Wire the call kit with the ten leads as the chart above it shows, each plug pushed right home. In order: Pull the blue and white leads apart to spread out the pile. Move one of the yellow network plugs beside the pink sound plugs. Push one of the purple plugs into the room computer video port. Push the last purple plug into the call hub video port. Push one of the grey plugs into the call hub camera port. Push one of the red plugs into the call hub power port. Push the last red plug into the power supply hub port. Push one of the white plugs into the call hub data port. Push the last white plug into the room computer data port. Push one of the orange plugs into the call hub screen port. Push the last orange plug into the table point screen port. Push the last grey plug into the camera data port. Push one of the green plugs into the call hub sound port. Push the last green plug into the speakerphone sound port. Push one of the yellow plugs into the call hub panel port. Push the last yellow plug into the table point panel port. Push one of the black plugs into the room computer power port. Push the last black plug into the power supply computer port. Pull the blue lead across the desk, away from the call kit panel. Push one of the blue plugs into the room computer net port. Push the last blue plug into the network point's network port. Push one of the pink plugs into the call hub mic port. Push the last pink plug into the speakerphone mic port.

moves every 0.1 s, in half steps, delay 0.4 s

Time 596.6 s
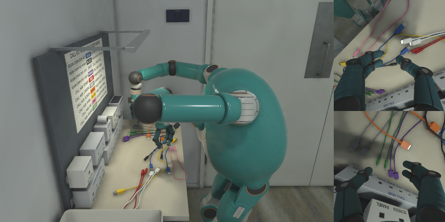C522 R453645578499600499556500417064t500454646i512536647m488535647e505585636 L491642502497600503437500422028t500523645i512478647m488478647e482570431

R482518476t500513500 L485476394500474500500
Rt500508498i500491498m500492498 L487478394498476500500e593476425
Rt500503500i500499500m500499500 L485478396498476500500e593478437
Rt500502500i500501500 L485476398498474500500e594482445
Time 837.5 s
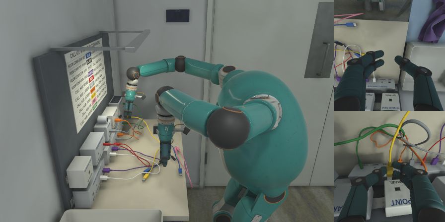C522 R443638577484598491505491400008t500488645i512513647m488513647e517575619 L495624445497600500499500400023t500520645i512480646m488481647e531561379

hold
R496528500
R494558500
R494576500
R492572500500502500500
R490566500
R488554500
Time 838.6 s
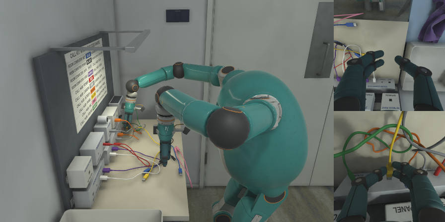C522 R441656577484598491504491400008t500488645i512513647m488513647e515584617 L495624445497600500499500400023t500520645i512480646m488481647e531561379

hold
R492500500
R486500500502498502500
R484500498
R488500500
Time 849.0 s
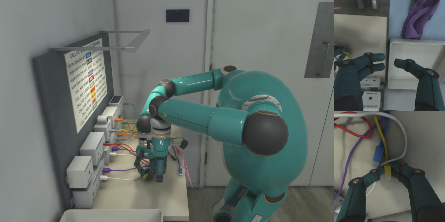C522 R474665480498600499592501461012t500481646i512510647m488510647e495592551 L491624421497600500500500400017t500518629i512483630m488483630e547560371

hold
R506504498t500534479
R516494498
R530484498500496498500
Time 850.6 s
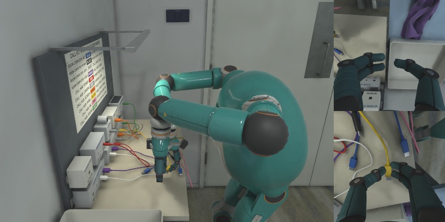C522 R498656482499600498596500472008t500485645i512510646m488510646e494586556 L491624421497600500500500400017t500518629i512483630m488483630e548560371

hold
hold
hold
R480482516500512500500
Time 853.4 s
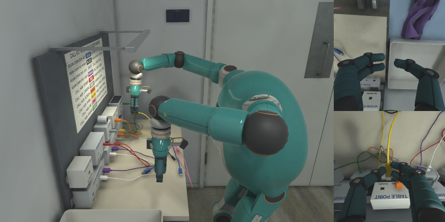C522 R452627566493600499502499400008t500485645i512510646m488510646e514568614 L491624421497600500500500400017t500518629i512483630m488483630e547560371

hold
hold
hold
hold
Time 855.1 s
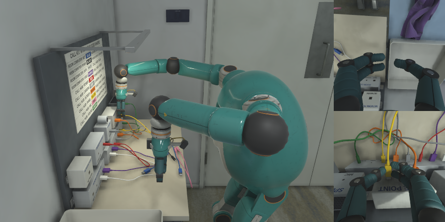C522 R436633571496600499502499400008t500485645i512510646m488510646e506574604 L491624421497600500500500400017t500518629i512483630m488483630e548560371

R476500500
R476500500
R482498500
hold
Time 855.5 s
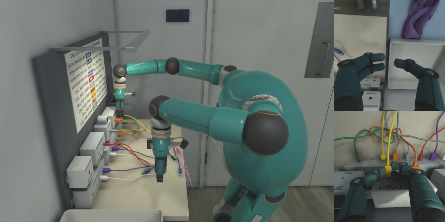C522 R434633571496600499502499400008t500485645i512510646m488510646e505574602 L492624421497600500500500400017t500518629i512483630m488483630e547560371

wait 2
R492500500
R500500500e506490514
R502500500
R500500498
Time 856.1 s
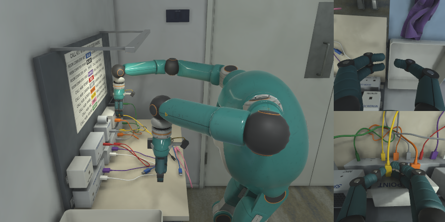C522 R433633571497600499502499400008t500485644i512511646m488510646e503575600 L492624421497600500500500400017t500518629i512483630m488483630e548560371

hold
hold
Rt500527486i500479490m500480490
Rt500510496i500493497m500493497
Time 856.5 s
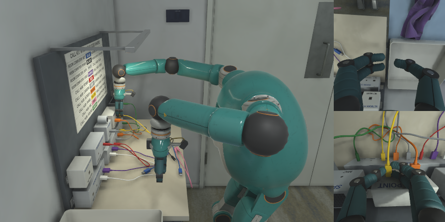C522 R433633571496600499502499400008t500485644i512510646m488510646e504574602 L491624421498600500500500400017t500518629i512483630m488483630e547561371

Rt500499500i500501500m500501500
Rt500498500i500502500m500502500
Rt500497500i500503500m500503500
Rt500497500i500503500m500503500
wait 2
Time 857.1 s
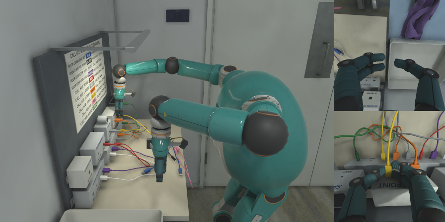C522 R433633571495600499502499400012t500483645i512512647m488512647e504574602 L491624421497600500500500400017t500518629i512483630m488483630e548560371

Rt500501500i500504500m500504500
hold
hold
hold
R514472502m500501500 L504508530500496500500
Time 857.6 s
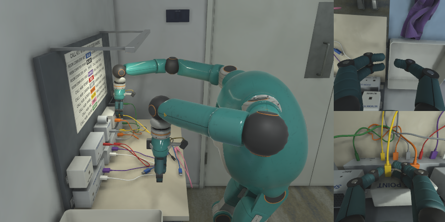C522 R433633571495600499502499400018t500480645i512515647m488515647e504574602 L491624421497600500500500400017t500518629i512483630m488483630e547560371

R530446506 L511516564500488500500
R550446511500502500500 L515520586500468502500
R568464519502502498500 L518522596502450502500e431506533
R578480523 L518524600502442500500
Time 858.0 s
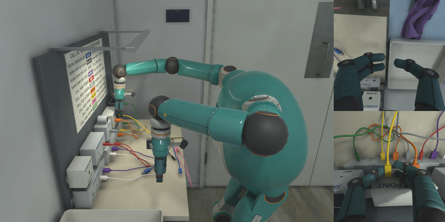C522 R433633571495600499502499400021t500481645i512518647m488518647e504574602 L491624421497600500500500400017t500518629i512483630m488483630e547560371

R582488525500500498500 L518524600500440500500
R582496527 L520526600500438500500
R582494527500502498500e559482551 L518524600502438502500
R582498527 L516524598502438502500
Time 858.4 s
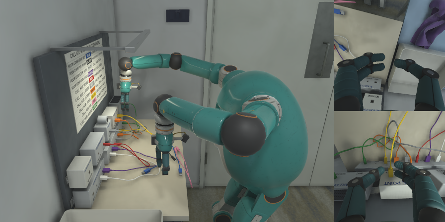C522 R444623573495600499501500400021t500481645i512519647m488519647e511568610 L494628437497600499522500402017t500518629i512483630m488483630e536563375

R582502527500502498500 L518526598502438500500e425512587
R582504527 L514530598502440500500
R578504527 L512532598500440500500
R572504525500500498500 L511534596500438500500
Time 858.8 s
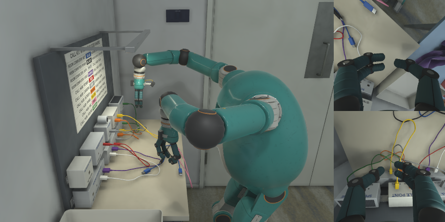C522 R461621578496600500500500400021t500481645i512519647m488519647e524565623 L498633458497600497562499421017t500518629i512483630m488483630e517566389

R562502521 L512534596502438500500
R538502511 L510536596502440500500
L509538594500440500500e474524600
R498500500502500498500 L507544590500440500500
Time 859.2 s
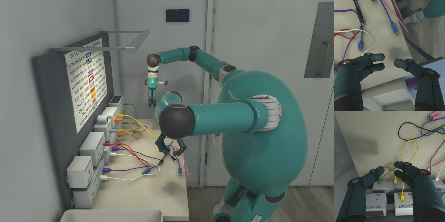C522 R479622584496600500500500400021t500481645i512519647m488519647e538562632 L501640479499600495590499456017t500518629i512483630m488483630e501570409

L505548584502442502500
L503550568502450502500
L501546548500460500500
L500528526500476500500
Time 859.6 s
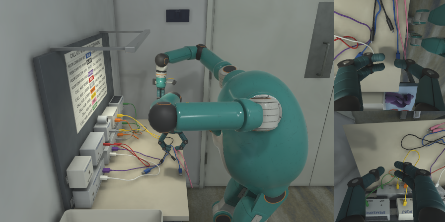C522 R488622587496600500499500400021t500481645i512519647m488519647e546561636 L503648500501600494600499500017t500518629i512483630m488483630e494576431

L500510508
hold
hold
hold
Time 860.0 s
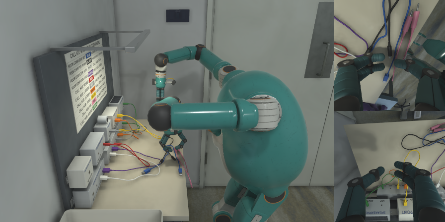C522 R488622587497600501499501400021t500481645i512519647m488519647e546561635 L503658515503600494593500536017t500518629i512483630m488483630e492584446

hold
L496514498500512500500
L494530496500522500500
L494538496500522500500
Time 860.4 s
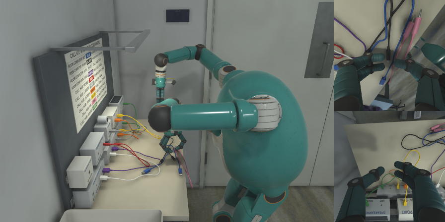C522 R488622587497600501499501400021t500481645i512519647m488519647e545561635 L503659516503600494592500540017t500518629i512483630m488483630e492585447

L494538496502516500500
L496532498502510500500
L498526498
L498516498
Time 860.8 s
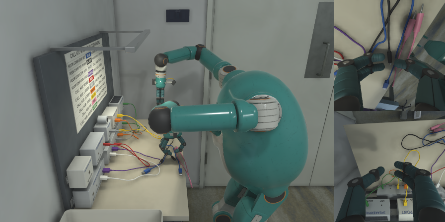C522 R488622587497600501499501400021t500481645i512519647m488519647e545561635 L503663515502600494595500530017t500518629i512483630m488483630e492587447

hold
hold
hold
Lt500500501
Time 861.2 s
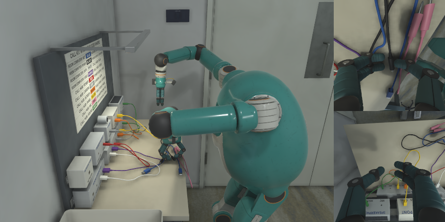C522 R488622587497600501499501400021t500481645i512519647m488519647e545561635 L502670515502600495597499525017t500518629i512483630m488483630e493591447

R500500500
Lt500500502
hold
Lt500497501i500504500m500504500
Lt500496500i500505500
Lt500501500m500505500
Li500505500m500505500
Lt500502501i500505500m500505500
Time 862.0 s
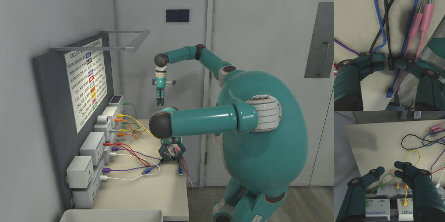C522 R488622587497600501499501400021t500481645i512519647m488519647e546561635 L502669515502600495597499524017t500518629i512484630m488483630e493591447

Li500505500m500505500
L500502500i500505500m500505500
Li500499500m500505500
Lt500496499i500503498m500502498
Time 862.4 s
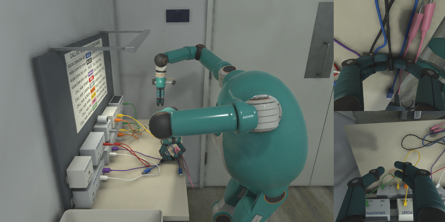C522 R488622587497600501499501400021t500481645i512519647m488519647e546561635 L502670515502600495597499525011t500517628i512489631m488489630e493591447

Lt500487494i500510494m500508494
Lt500481489i500516490m500514490
Lt500479487i500517489m500516490
Li500517489m500516489
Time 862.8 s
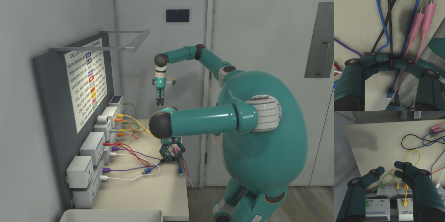C522 R488622587497600501499501400021t500481645i512519647m488519647e546561635 L502670515502600495597499525008t500517629i512492631m488494631e493591447

Lt500479486m500517489
Li500518489
Lt500479486
hold
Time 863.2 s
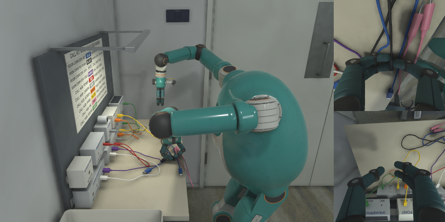C522 R488622587497600501499501400021t500481645i512519647m488519647e546561635 L502670515502600495597499525004t500515628i512493630m488494630e493591447

L498500500
L496480500i500519488m500518488
L494456498500502500500e496466498
L488438494500514500500
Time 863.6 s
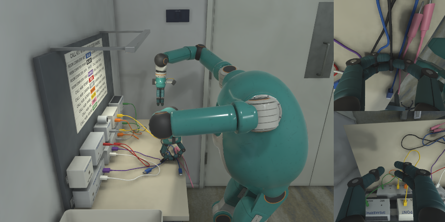C522 R488622587497600501499501400021t500481645i512519647m488519647e546561635 L502669515502600495597499525004t500515629i512493631m488494631e493591447

L482432488500526500500
L474434478500538500500
L466442471498546500500t500478484i500519487m500519487
L459450463498550500500
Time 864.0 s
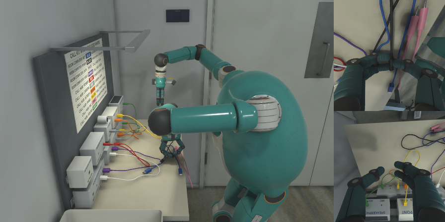C522 R488622587497600501499501400021t500481645i512519647m488519647e546561635 L501663515502600495597499523004t500514629i512494631m488494631e492588446

L455458459500550500500
L455460457500550500500
L455460459500550502500
L457462461498548502500
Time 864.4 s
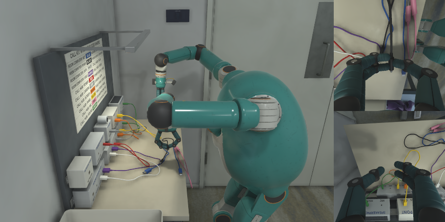C522 R488622587497600501499501400021t500481645i512519647m488519647e546561635 L495650510500600495600499493004t500514629i512494631m488494631e492579441

L461468465498542500500
L476480478498524500500
L492494492500508500500
L500500500
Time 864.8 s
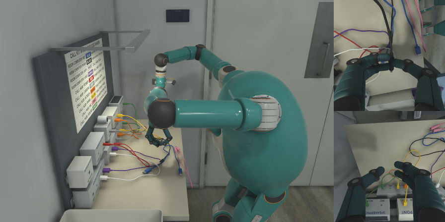C522 R488622587497600501499501400021t500481645i512519647m488519647e546561635 L485641501498600496590500457004t500514629i512494631m488494631e494574431

hold
hold
hold
L490506472498516500500
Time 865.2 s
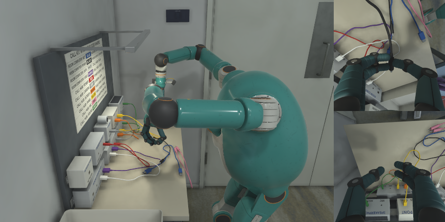C522 R488622587497600501499501400021t500481645i512519647m488519647e546561635 L481638497498600496583500444004t500514629i512494631m488494631e495571426

L477510444498534500500e513498454
L469514424498544502500
L467512421498548502500
L465516419498550502500
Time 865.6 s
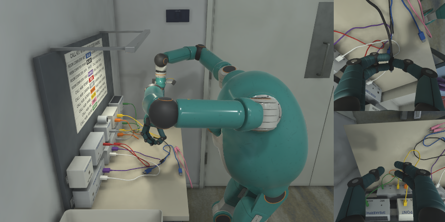C522 R488622587497600501499501400021t500481645i512519647m488519647e546561635 L481638496498600496582500443004t500514629i512494631m488494631e495571426

L463516421498550502500
L459522427498550502500
L451528431498550504500
L443536441498550504500
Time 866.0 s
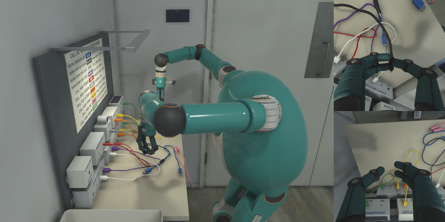C522 R488622587497600501499501400021t500481645i512519647m488519647e546561635 L474640480495600496559499419004t500514629i512494631m488494631e499572414

L439542451498550502500
L433544459498546502500e500520498
L431544467498538502500e494522508
L428544477500522502500e486528522
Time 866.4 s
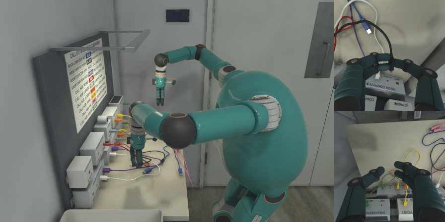C522 R488622587497600501499501400021t500481645i512519647m488519647e546561635 L465646465492600498526500403003t500514629i512494631m488494631e504575403

L428542487500508502500e481530534
L436534495
L452526501
L472512502
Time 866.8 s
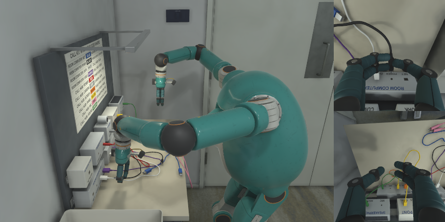C522 R488622587497600501499501400021t500481645i512519647m488519647e546561635 L450655456491600500496500400003t500514629i512494632m488494631e504580402

hold
hold
hold
hold
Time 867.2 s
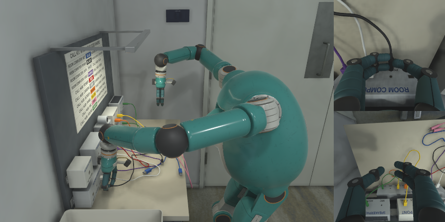C522 R488622587497600501499501400021t500481645i512519647m488519647e546561635 L438662455491600501495500400003t500514629i512494632m488494631e500586409

L492500500
L486498500500502500500
L482496500
L482496500
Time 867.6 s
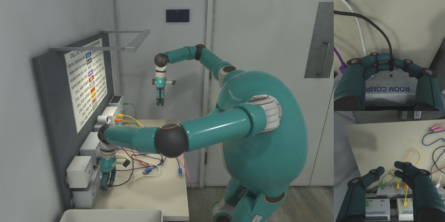C522 R488622587497600501499501400021t500481645i512519647m488519647e546561635 L438662455490599500495500400003t500514629i512494632m488494631e500586410

L482498502
L480498500
L476498500
L474498500
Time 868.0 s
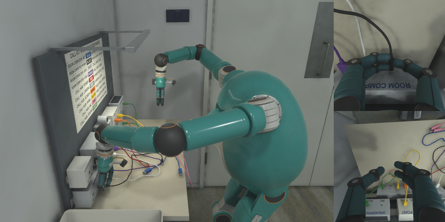C522 R488622587497600501499501400021t500481645i512519647m488519647e546561635 L435662455490600501494500400003t500514629i512494632m488494631e499586412

hold
hold
L492500498
L502500500
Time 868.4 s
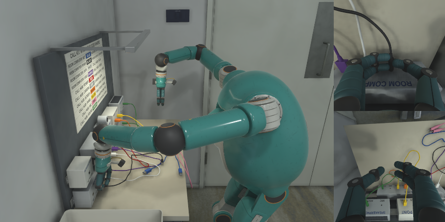C522 R488622587497600501499501400021t500481645i512519647m488519647e546561635 L433662455491600501494500400003t500514629i512494632m488494631e498587415

L504500500
hold
hold
hold
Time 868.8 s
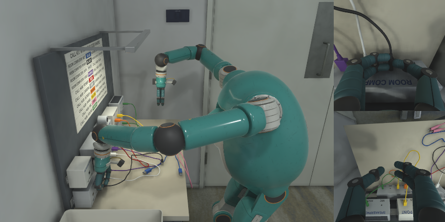C522 R488622587497600501499501400021t500481645i512519647m488519647e546561635 L432662455490600501494500400003t500514629i512494632m488494631e498587415

hold
Lt500479486i500517488m500517488
Lt500487493i500507494m500508494
Lt500498498i500496498m500496498
Lt500502500i500492499m500492499
Li500492499m500492499
Li500494500m500493501
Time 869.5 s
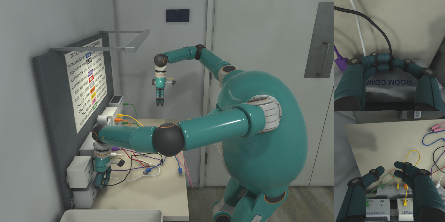C522 R488622587497600501499501400021t500481645i512519647m488519647e546561635 L433662455490599501494500400003t500514630i512494632m488494631e498587414

Li500498500m500493501
hold
Lm500493502
hold
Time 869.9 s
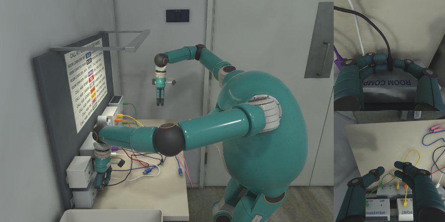C522 R488622587497600501499501400021t500481645i512519647m488519647e545561635 L433662455490599501494500400011t500515629i512486630m488489629e498587414

Lm500494503
Lm500494503
Lm500494504
L506486506t500502500i500498500m500491503
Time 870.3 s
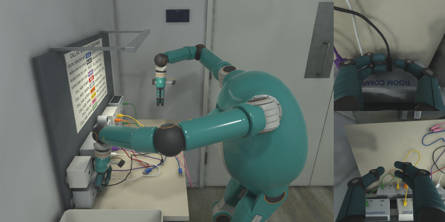C522 R488622587497600501499501400021t500481645i512519647m488519647e545561635 L433662455490599501494500400013t500516630i512485630m488487629e499587413

L518460510m500490503
L536440511498498500500m500494501e510458476
L558436517500492500500m500502499e515452468
L573448531500478498500m500505498e514460476
L575466549500458498500e504472494
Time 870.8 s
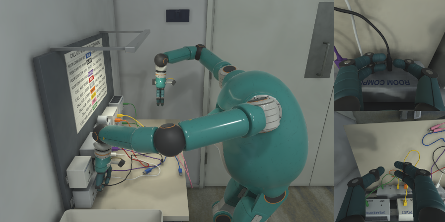C522 R488622587497600501499501400021t500481645i512519647m488519647e546561635 L433661455490599501494500400015t500516630i512485630m488484631e499587413

L575482563500444496500
L573490571502438496500
L573492573502436498500
L571494571502438498500
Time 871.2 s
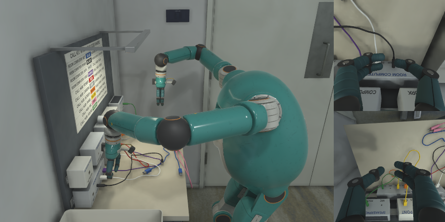C522 R488622587497600501499501400021t500481645i512519647m488519647e546561635 L445648460490599500501500400019t500518630i512483630m488480631e501578407

L571496571502438498500e483494544
L571498573502436496500e483494548
L567508573504436498500e483502554
L563528571504438498500
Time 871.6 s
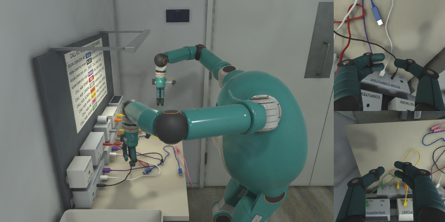C522 R488622587497600501499501400021t500481645i512519647m488519647e546561635 L461645474492600496544499410018t500518630i512483630m488483630e499575412

L557544569502438498500
L551554567502438498500
L543550561504444500500
L537544551504452500500
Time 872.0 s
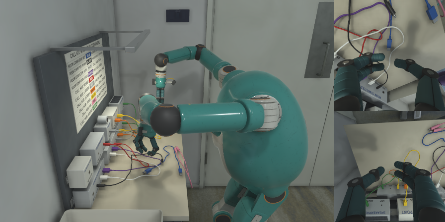C522 R488622587497600501499501400021t500481645i512519647m488519647e546561635 L476645489496600494579499439018t500518630i512483630m488483630e496575422

L525530534502468500500
L512514516502486500500
L502502504
hold
